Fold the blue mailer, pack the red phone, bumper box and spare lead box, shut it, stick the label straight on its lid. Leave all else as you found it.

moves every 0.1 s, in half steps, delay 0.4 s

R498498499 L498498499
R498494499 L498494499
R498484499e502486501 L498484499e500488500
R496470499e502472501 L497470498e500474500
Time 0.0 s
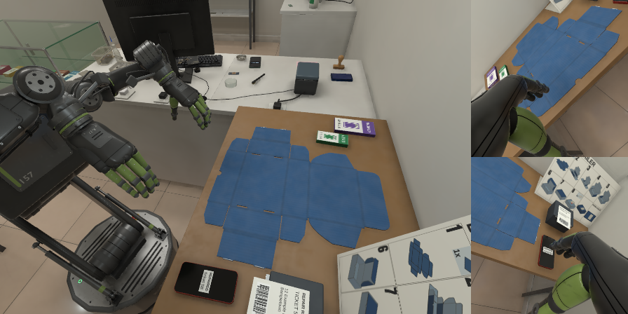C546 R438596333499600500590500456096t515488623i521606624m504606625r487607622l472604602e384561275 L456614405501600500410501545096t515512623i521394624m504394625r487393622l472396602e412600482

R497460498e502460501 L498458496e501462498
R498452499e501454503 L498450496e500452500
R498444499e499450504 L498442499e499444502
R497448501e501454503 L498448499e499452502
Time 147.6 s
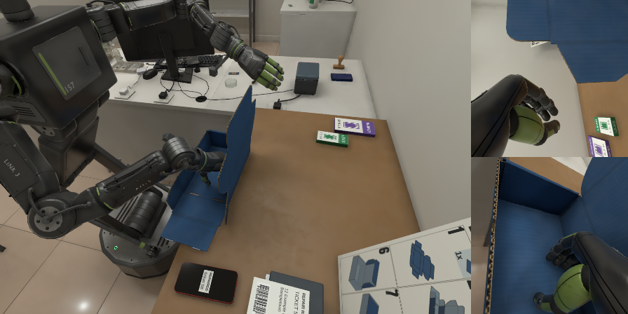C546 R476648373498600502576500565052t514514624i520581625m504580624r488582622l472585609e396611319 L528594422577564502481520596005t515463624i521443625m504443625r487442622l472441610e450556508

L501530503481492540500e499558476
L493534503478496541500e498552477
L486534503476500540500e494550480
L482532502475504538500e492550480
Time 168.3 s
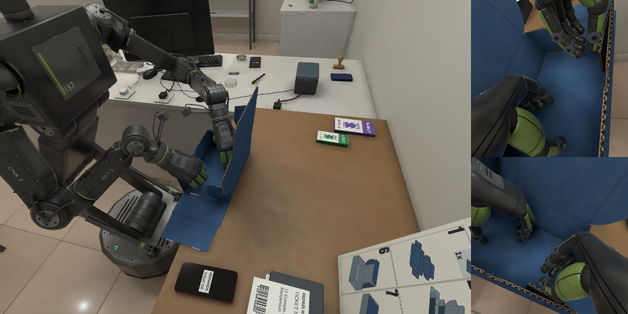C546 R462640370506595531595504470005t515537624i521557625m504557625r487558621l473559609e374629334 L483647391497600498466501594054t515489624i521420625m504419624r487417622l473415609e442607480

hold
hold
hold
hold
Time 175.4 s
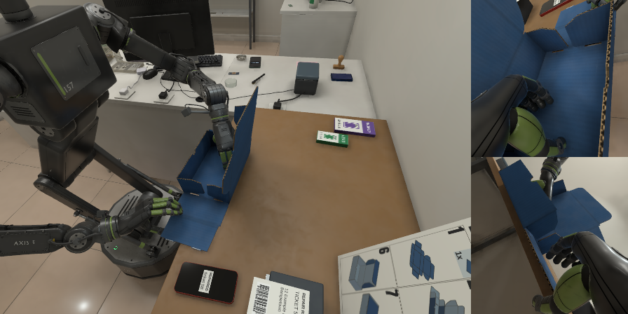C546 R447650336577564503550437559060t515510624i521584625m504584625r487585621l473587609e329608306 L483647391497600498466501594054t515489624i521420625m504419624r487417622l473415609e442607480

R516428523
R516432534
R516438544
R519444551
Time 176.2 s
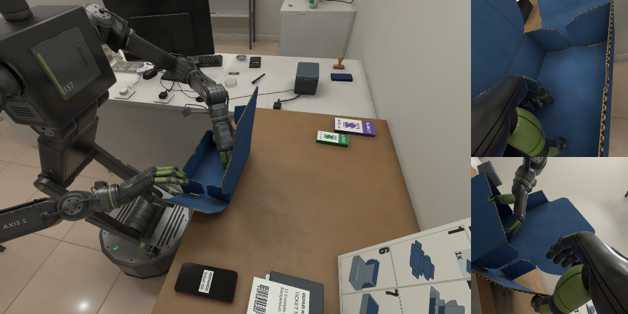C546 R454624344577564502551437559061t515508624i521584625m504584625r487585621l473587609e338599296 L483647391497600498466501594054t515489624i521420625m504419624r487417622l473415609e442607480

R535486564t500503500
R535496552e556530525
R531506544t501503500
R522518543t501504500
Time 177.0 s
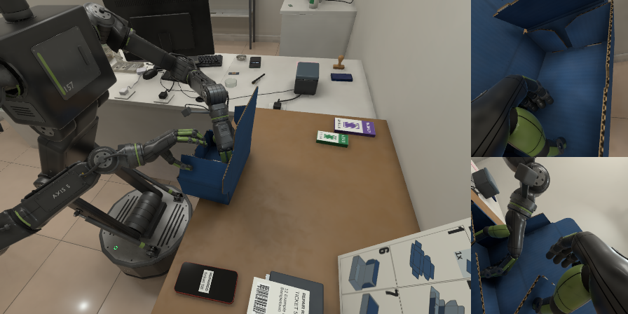C546 R466616368577564502551437559063t513507624i521584625m504584625r487585621l473587609e360609302 L483647391497600498466501594054t515489624i521420625m504419624r487417622l473415609e442607480

R502520497t505500501
R500460486t505497501
R501440484t505494501
R500468493t503495500
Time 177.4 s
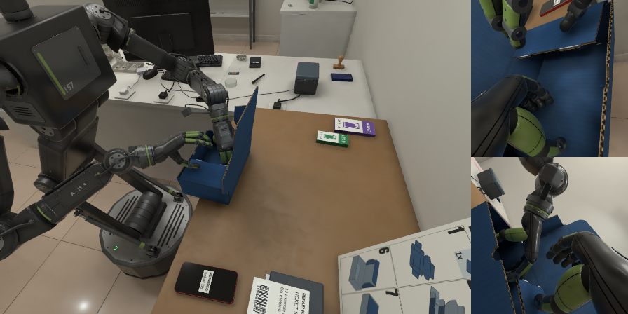C546 R468625374577564502551437559057t513513624i521584625m504584625r487585621l473587609e362617309 L483647391497600498466501594054t515489624i521420625m504419624r487417622l473415609e442607480

Rt501496500
Rt501496500
Rt500496500
hold
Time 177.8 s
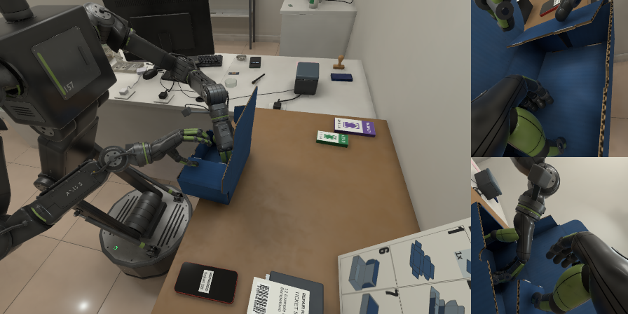C546 R468618372577564503551437559058t517512625i521584625m504585625r487585621l473587609e363614307 L483647391497600498466501594054t515489624i521420625m504419624r487417622l473415609e442607480

Rt500497499
Rt499498499
hold
R500494478
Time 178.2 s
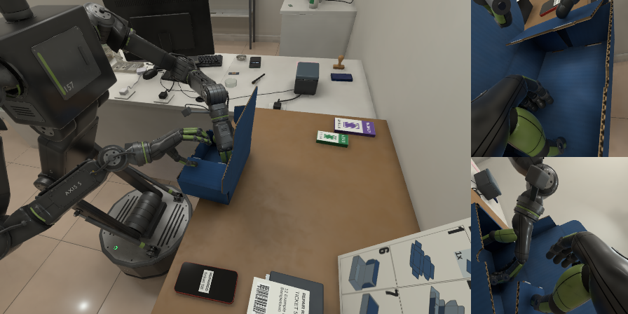C546 R467618372577564503551437559060t517509625i521584625m504585625r487585621l473587609e363614306 L483647391497600498466501594054t515489624i521420625m504419624r487417622l473415609e442607480

R493486441
R487482415t500499501
R484482408
R484488408t500501501
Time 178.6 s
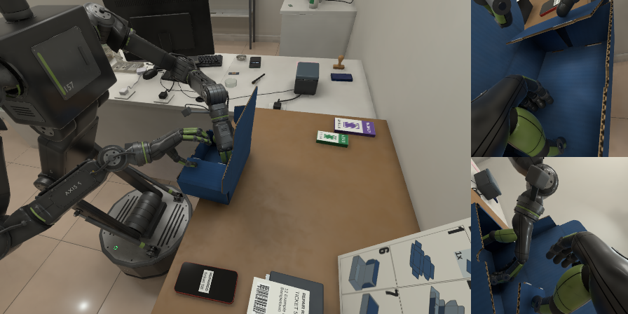C546 R467618372577564503551437559061t515508624i521584625m504585625r487585621l473587609e363614306 L483647391497600498466501594054t515489624i521420625m504419624r487417622l473415609e442607480

R483498410t500502500
R482508411
R480516413
R483528417
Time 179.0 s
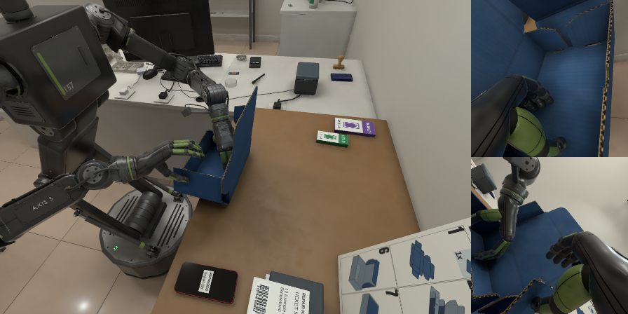C546 R464615353577564503551437559063t515507625i521584625m504585625r487585621l473587609e355602295 L483647391497600498466501594054t515489624i521420625m504419624r487417622l473415609e442607480

R485542421
R488558435
R491576456
R500568493
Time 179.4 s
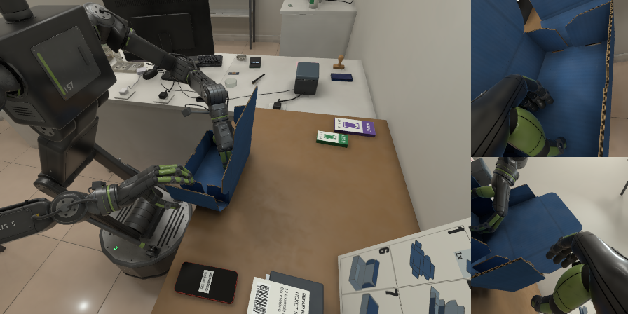C546 R460617333577564503550437559061t515509625i521584625m504585625r487585621l473587609e344589289 L483647391497600498466501594054t515489624i521420625m504419624r487417622l473415609e442607480

R513536535
R523506560
R524486569
R522480565
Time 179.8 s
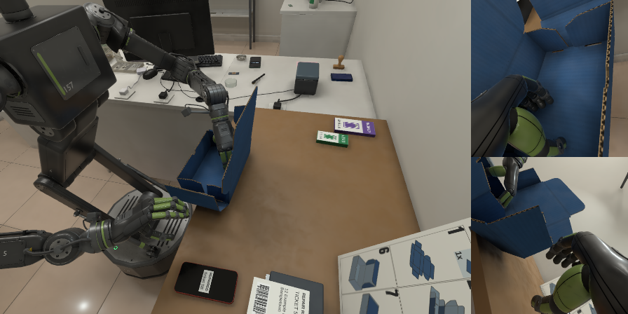C546 R457631321577564503551437559061t515509625i521584625m504584625r487585621l473587609e339590291 L483647391497600498466501594054t515489624i521420625m504419624r487417622l473415609e442607480

R521482559
R519486555
R520490554
R518496553
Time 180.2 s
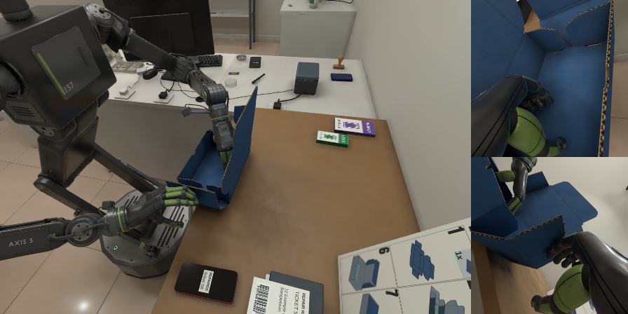C546 R461632334577564503551437559061t515509625i521584625m504585625r487585621l473587609e343598294 L483647391497600498466501594054t515489624i521420625m504419624r487417622l473415609e442607480

R518504553
R518512553
R517522547
R515528539494498501500
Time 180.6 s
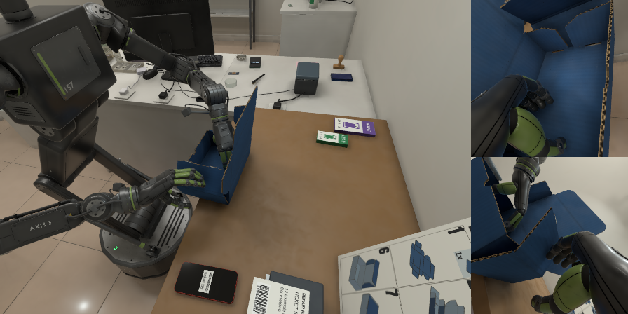C546 R465629345577564502551437559061t515509625i521584625m504585625r487585621l473587609e348603297 L483647391497600498466501594054t515489624i521420625m504419624r487417622l473415609e442607480

R514526526486494503500
R513524513478490505500
R511524505471488505500
R510522499468488505500
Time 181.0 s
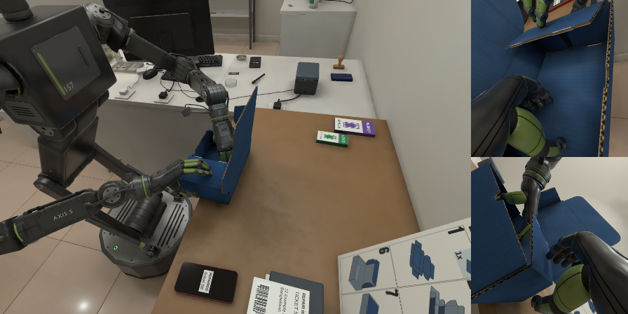C546 R468633356577564502551437559061t515509625i521584625m504585625r487585621l473587609e353610303 L483647391497600498466501594054t515489624i521420625m504419624r487417622l473415609e442607480

R509518494468488505500
R508514488467486507500
R508514488467486507500i501499501
R509512487465488506500i501498501
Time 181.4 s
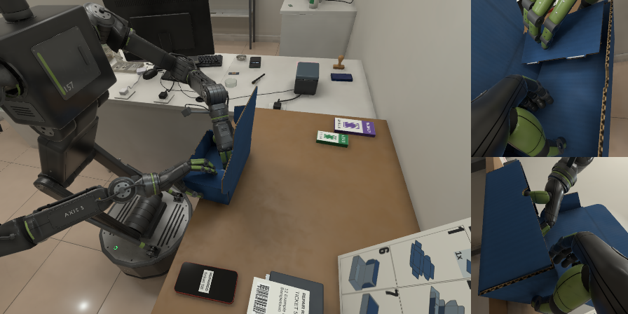C546 R470638358575566496547451573061t515509625i520585625m504585625r487585621l473587609e361608301 L483647391497600498466501594054t515489624i521420625m504419624r487417622l473415609e442607480

R510508485465488506500
R511504483467488507500i501496500
R511504483467488507500
R508502481475490505500i500496500e533454490
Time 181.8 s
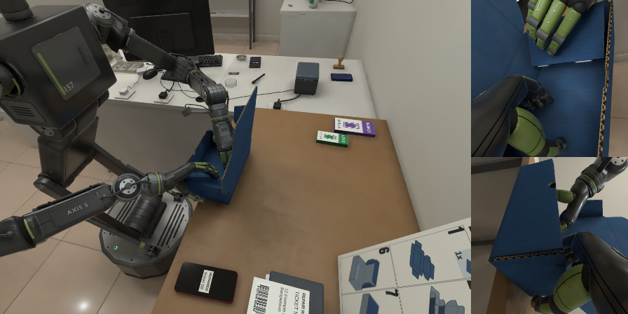C546 R471641356574566487540472587062t515509625i521587626m504585625r487585621l473587609e370598294 L483647391497600498466501594054t515489624i521420625m504419624r487417622l473415609e442607480

R503498481486496503500i500496500
Rt500510500i499500500m500490500r500495500l500490500
R502498501500500500500i499495500m500497500l500495500
R504500508t501518498i499489500m500497500
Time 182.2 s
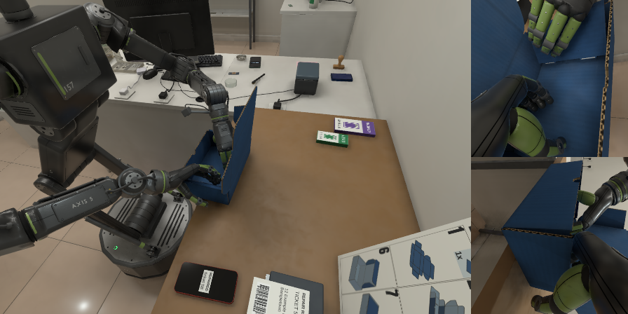C546 R473642352573564478532496595062t515509625i522586626m504585625r487585621l473587609e378587291 L483647391497600498466501594054t515489624i521420625m504419624r487417622l473415609e442607480

R506502509t502526494i499482499m500495499r500499500
R506502509
R506502509t501518494i499485498m500495499
R504502508m500497499
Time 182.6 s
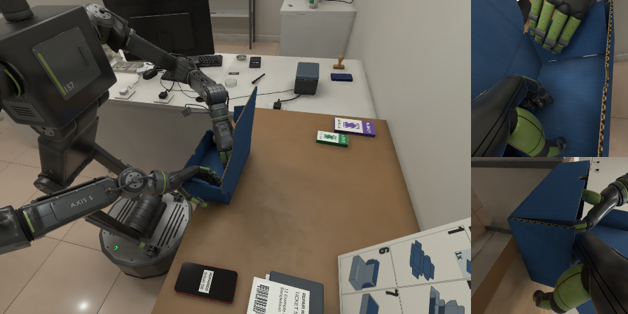C546 R473642351573564476531500595051t515518625i521586626m504581625r487581621l473581610e380584290 L483647391497600498466501594054t515489624i521420625m504419624r487417622l473415609e442607480

Rt501513495i500484496m500488498r500491500l500491500
Rt502514495m500488499r500487500l500487500
Rt502517493i500484496m500490499
Rt503521490i500483495
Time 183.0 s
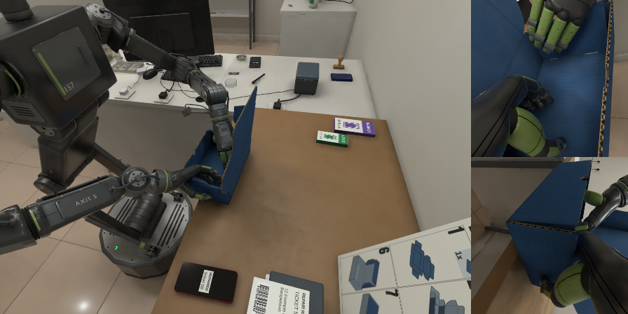C546 R474642352573564476531500595020t517539620i520572625m504575624r487580621l473582609e381585291 L483647391497600498466501594054t515489624i521420625m504419624r487417622l473415609e442607480

Rt503522490i500484496
Rt503525488i499482495m501492498r500496500l499496500
Ri499482495m501491497r500496500
R503498507t503525488i499482495m500491498r500495500l500495500
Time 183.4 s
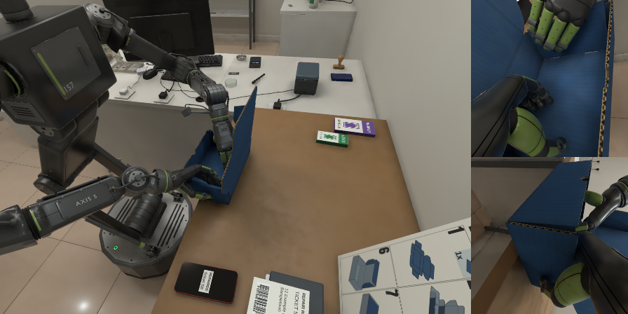C546 R474642352573564476531500595015t516539620i521570625m504567624r487568621l473570609e382585291 L483647391497600498466501594054t515489624i521420625m504419624r487417622l473415609e442607480

R504496508t503525488m500491498
R503494509t503524488i500489497m500492498r500497500l500497500
R503492509t503525487i500488497r501495498l500497500
R503490509t503526486m500491497l500497500
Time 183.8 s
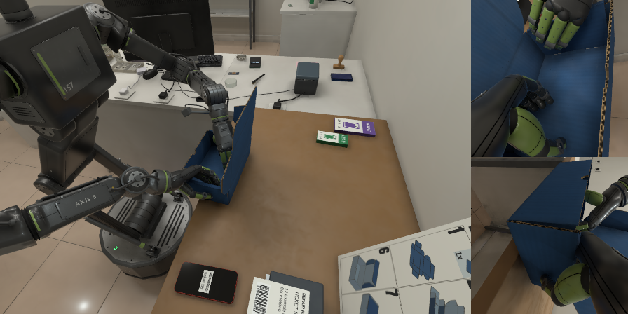C546 R474642352573564476532500595006t517542620i521563624m504563623r487564621l472566609e381585291 L483647391497600499466501594054t515489624i521421625m504419624r487417622l473415609e442607480

Ri499487496
R504488508t503526486
R504486508r500497499
hold
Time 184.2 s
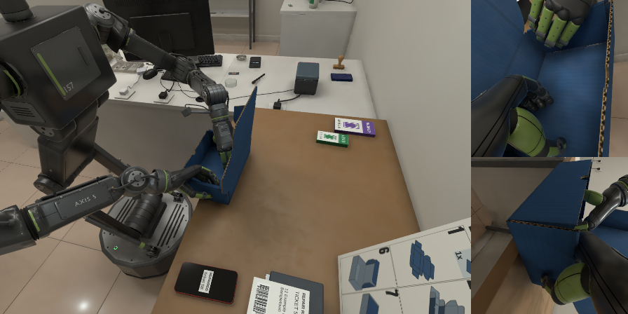C546 R474642352572564476531500595004t517543620i521561624m504562624r488562622l472562609e381585291 L483647391497600498466501594054t515489624i521421625m504419624r487417622l473415609e442607480

Rm501491496
R503486509
hold
hold
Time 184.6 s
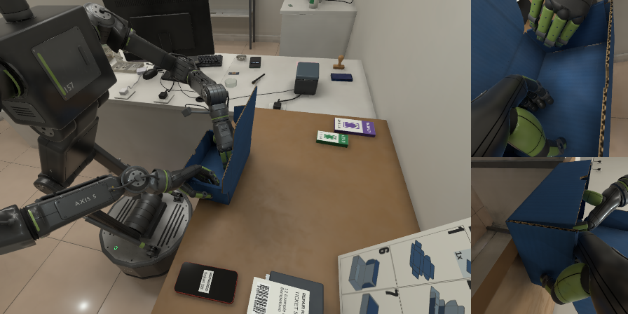C546 R474642352572565476531501595004t517542621i520561625m504561625r488562621l472561610e382584291 L483647391497600498466501594054t515489624i521421625m504419624r487417622l473415609e442607480

R503490509
R503496509
R503500509
R503506509t503527485i500488495l500498499
R503512509
R503516507
R503522507
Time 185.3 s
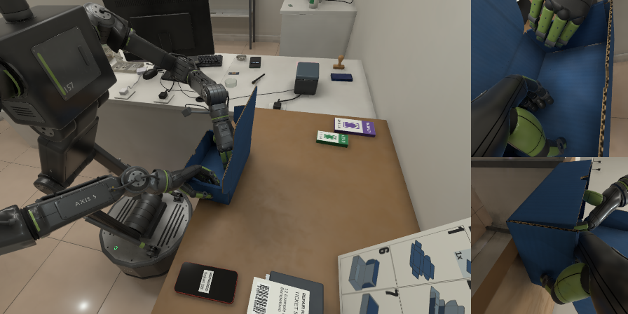C546 R474642352573564476531501595004t517542621i520561625m504561625r488562621l472561610e382584291 L483647391497600498466501594054t515489624i521420625m504419624r487417622l473415609e442607480

R503526507
R503530507t504525487i500484494r500496499
R503532507
R503534507
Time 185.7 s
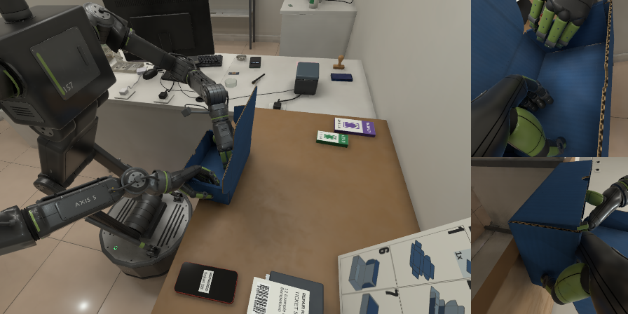C546 R474643352573564476531500595004t516542621i520561624m504561624r488562621l471560609e381585291 L483647391498600499466501594054t515489624i521420625m503419624r487417622l473415609e442607480

R504536505
hold
R502536504m500492497r501496499
hold
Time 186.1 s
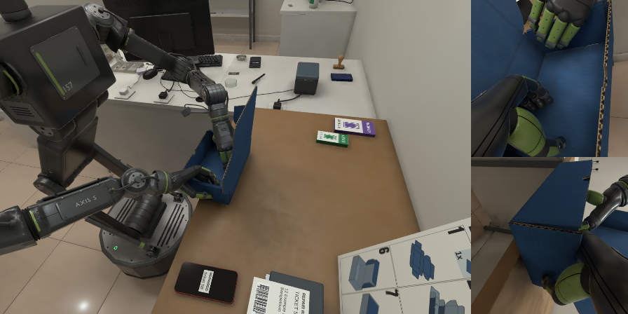C546 R474643352573564476531499595004t514541621i521559624m504560624r487561621l471560609e381586292 L483647391498600499466501594054t515488624i520419625m503418624r487417622l473415609e442607480

hold
hold
hold
R503508502t503514494i500493497m501496498r500498499l501499500
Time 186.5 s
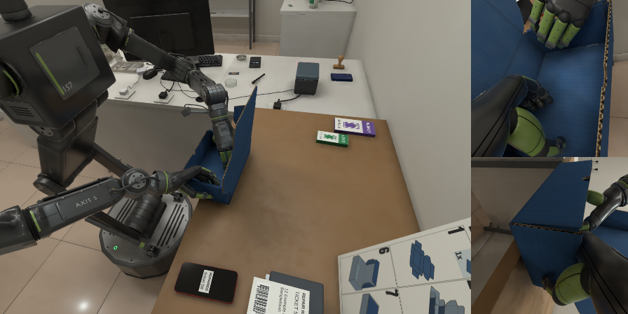C546 R474643352573564477531499595004t513541621i521559624m504560624r487561621l471560609e381586292 L483647391498600499466501594054t515488624i520419625m503418624r487417622l473415609e442607480

R502510501t501500500i500499500m500499500r500499500l500500501
R502504501t500498500i500502500m500502500r500502500l500502500
R497490501i500501500m500501500r500501500
R490462501t500499500i500502500m500503500r500503500l500503499
R482434502498498499500m500501500
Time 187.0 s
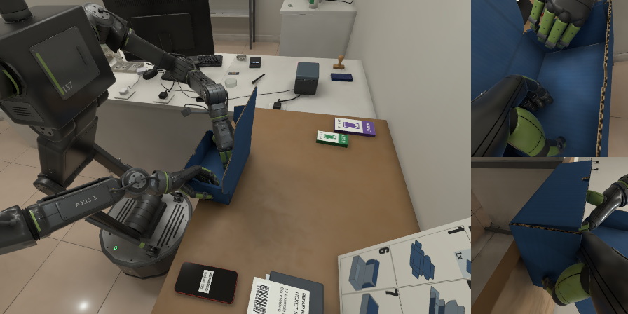C546 R474643352572565477531499595004t514541621i521560624m504560624r488561621l471560609e382585291 L483647391498600498466501594054t515488624i521420625m503418624r487417622l473415609e442607480

R473418501499500502500t500483502i500515500m500515500r500510500l500515500
R467418495502502504500t501492502i500506500m500504500r500504500l501506501
R459434475513506509500i500502500m500499500l501502500
R454454453522510514500t501504502i500496501m500495501r500494500l502492500
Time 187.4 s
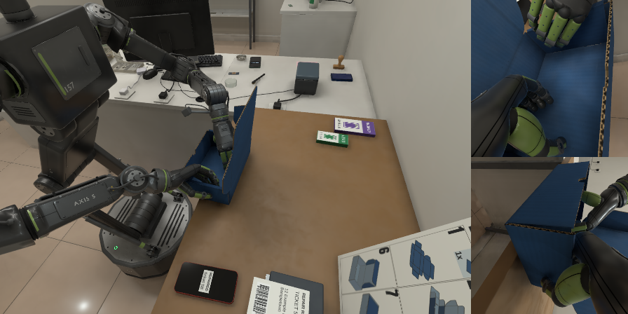C546 R473640352573565477531500595009t513538621i521562625m504562624r488562621l471562609e381583290 L483647391497600498466501594054t515489624i521420625m504419624r487417622l473415609e442607480

R452462442528512516500t501508501i500490500m500489500r500489500l501491500
R455464444526512515500t501503500i500489500r500495500l501495500
R474478466515508510500t501504500i500495500m501495500r500495500l500495500
R494492491505502503500t500503500i500496500m501497500
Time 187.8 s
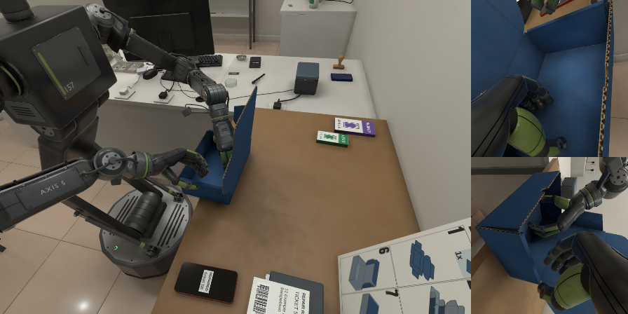C546 R465624350570568478533497594026t514529623i521570625m504569625r488568621l471570609e374572285 L483647391497600498466501594054t515489624i521420625m504419624r487417622l473415609e442607480

R502500501502500501500t500503499i500499499m500499500
Rt501512496i499493498m500496499
Rt500503499i500499500m500499500
Rt501508498i500496499m500498499
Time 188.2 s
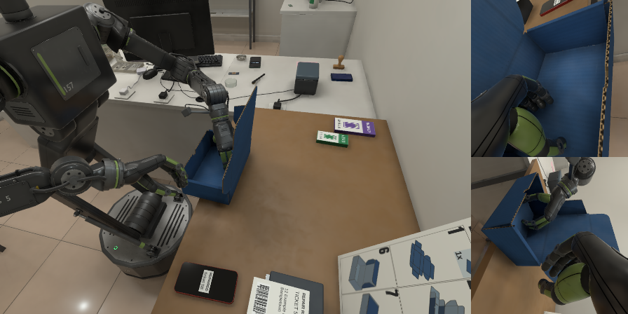C546 R456617339562577485541485590010t515534624i521560625m504559625r488560622l472562609e360562282 L483647391497600499466501594054t515489624i521420625m503419624r487417622l473415609e442607480

R506500499t501512495i500493497m500497498
R515498495499502502500t500497501i500501500m500500501
R525494490499506502500t501500500i500499500m500499500
R539492485501510503500t501505498i500496499m500499500
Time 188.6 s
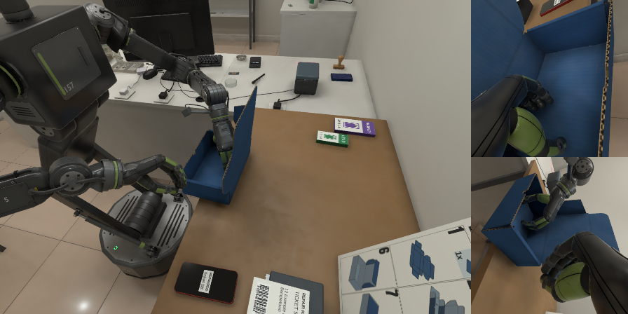C546 R456617339561578485541485590000t516542622i521556624m504556625r488558622l472560609e359562282 L483647391497600498466501594054t515489624i521420625m503419624r487417622l473415609e442607480

R549490480502512504500t499494502i500501501m500502500e527516503
R557486475504514505500m500503501e533526508
R560484475507518507500e539524509
R566480476512520508500t500497501e543528511
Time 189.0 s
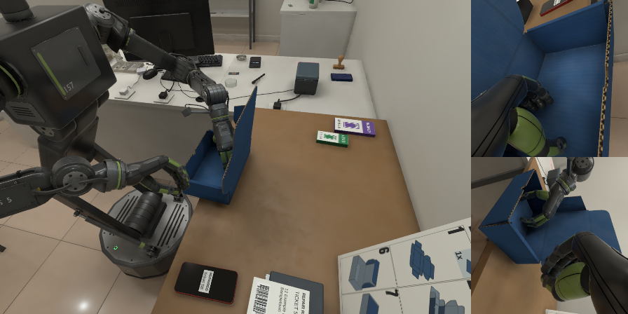C546 R459617338560578484543485589000t516543622i521556624m504555625r488558622l472560609e361562282 L483647391497600498466501594054t515489624i521420625m503419624r487417622l473415609e442607480

R566480476515520510500e543536514
R562482478521520511500e543542519
R555486481527520513500e541548522
R547490483532520516500e537548524
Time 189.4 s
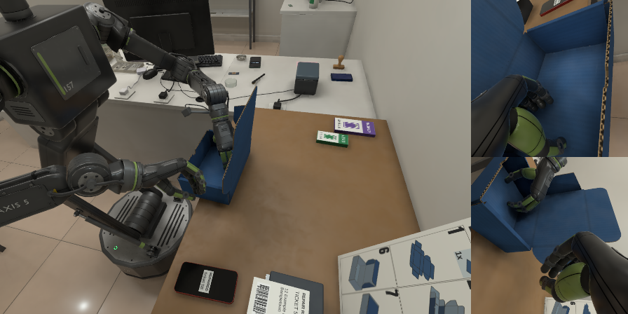C546 R470614332555581480553484583004t515538624i521557625m504557625r488558622l472560609e369566283 L483647391497600498466501594054t515489624i521420625m503419624r487417622l473415609e442607480

R539494485537518517500e533552526
R530498486541516517500e527550528
R519504489541514517500e522550529
R512510489542512516500e518552531
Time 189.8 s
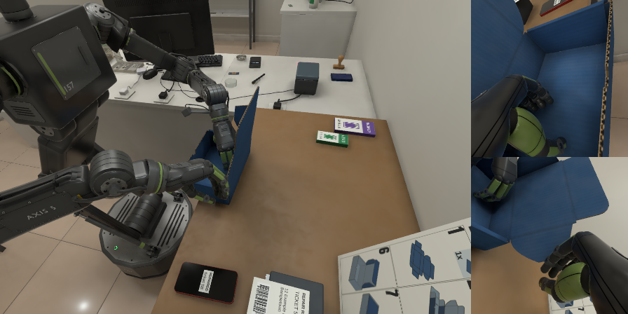C546 R483611328545588486566478571005t515537624i521557625m504557625r488558622l472560609e378575287 L483647391497600498466501594054t515489624i521420625m504419624r487417622l473415609e442607480

R505514492542510516500e512548529
R502514494539508514500e509540527
R499514494536506511500e505536525
R496514495529504507500e503530521
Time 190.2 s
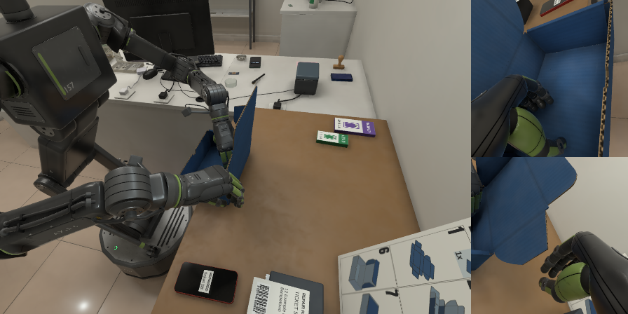C546 R489611325531594510578468554005t515537624i521557625m504557625r488558622l472560609e384586293 L483647391497600498466501594054t515489624i521420625m504419624r487417622l473415609e442607480

R495512497523504505500e500522514
R497506498514502504500e502512508
hold
hold
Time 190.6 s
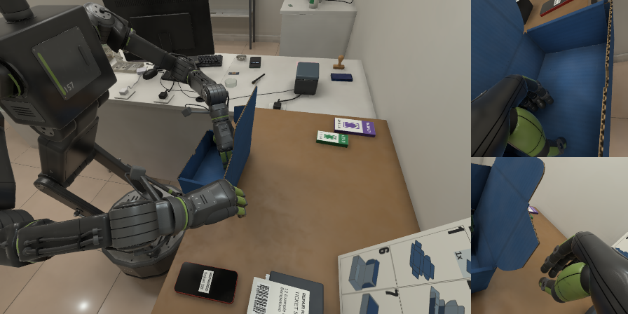C546 R489614324523590537584463539005t515537624i521557625m504557625r488558622l472560609e387596299 L483647391497600498466501594054t515489624i521420625m504419624r487417622l473415609e442607480

hold
hold
hold
R499498502
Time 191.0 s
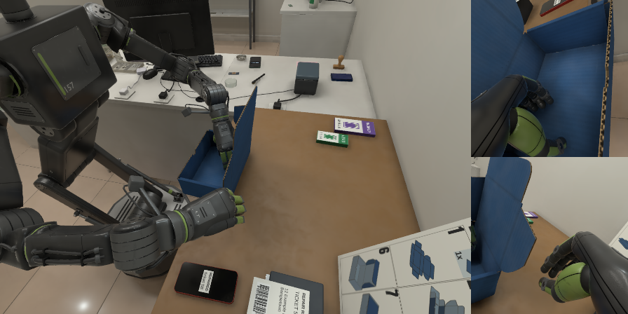C546 R489615324521586547586461533005t515537624i521557625m504557625r488558622l472560609e387599301 L483647391497600498466501594054t515489624i521420625m504419624r487417622l473415609e442607480

hold
hold
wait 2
R506500506502500501500
R519500526
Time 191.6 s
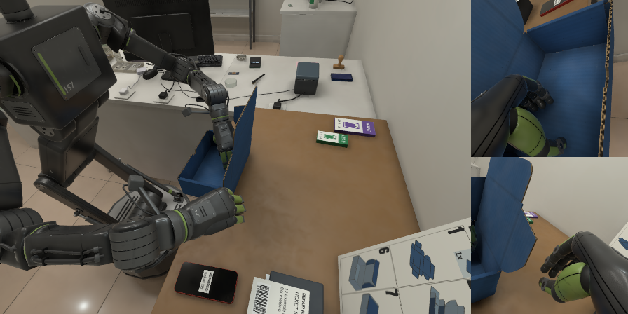C546 R488615324521586546586461533005t515537624i521557625m504557625r488558622l472560609e387599301 L483647391497600498466501594054t515489624i521420625m504419624r487417622l473415609e442607480

R526500548
R510496554
R484494549
R460494536500510500500
R444496528498520499500
R439498534497528501500
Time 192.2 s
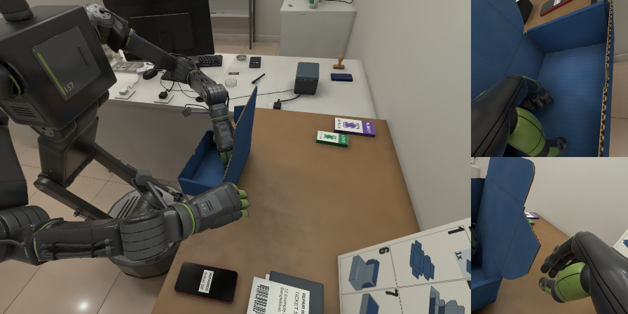C546 R492615329520586547586462533005t515537624i521557625m504557625r488558622l472560609e390600303 L483647391497600498466501594054t515489624i521420625m504419624r487417622l473415609e442607480

R446498546499534502500
R459498552500536500500t503499501
R472496553500536500500t503498501
R487494553500538500500t501499500
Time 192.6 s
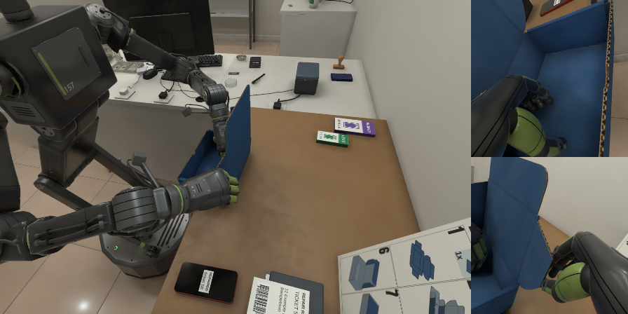C546 R484615337524586544588462526005t513537624i521557625m504557625r488558622l472560609e380602300 L483647391497600498466500594054t515490624i521421625m504420624r487417622l473415609e442607480

R502494552500538500500
R515496550500540500500t499500500i500499500
R526496551499540502500
R539496547499538502500i501500500
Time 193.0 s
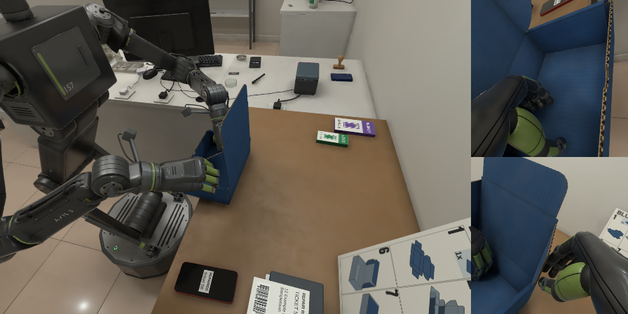C546 R475614346535587535592462503006t516537625i521558626m504557625r488558622l472560609e370606301 L483647391497600498466501594054t515489624i521421625m504419624r487417622l473415609e442607480

R546498540499536502500
R545502527497530501500i501501501
R540502516497522501500i500502501
R535504509499516502500i500503501
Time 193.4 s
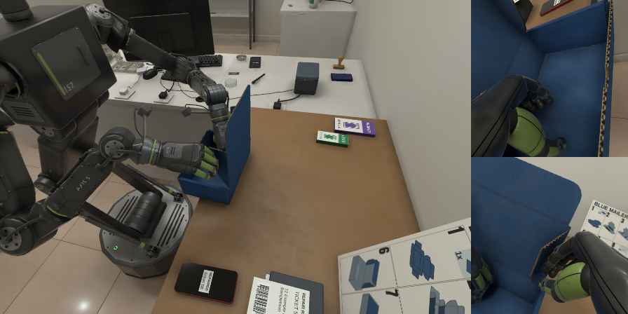C546 R477613356544587523589461475005t515536624i520556625m504557625r488558622l472560609e377618316 L483647391497600498466501594054t515489624i521420625m504419624r487417622l473415609e442607480

R534506506499514502500
R534508506500514500500
R530506505500512500500e525492516
R519504503500508500500e518490502
